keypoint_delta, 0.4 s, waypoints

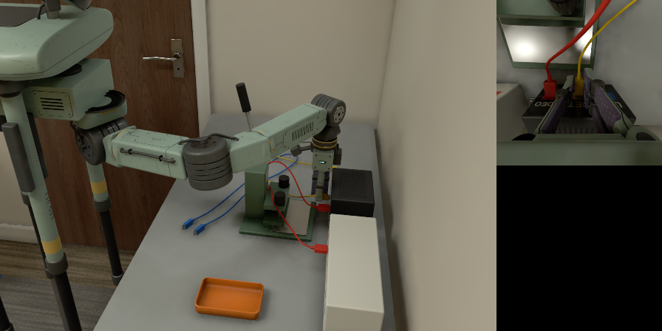R 190 752 1110, -1 100 0, 17 1 99, 14. Base. Camera 815, 0 51 86, 100 1 0

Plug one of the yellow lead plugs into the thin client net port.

R511500498505500513500500486 B500500500
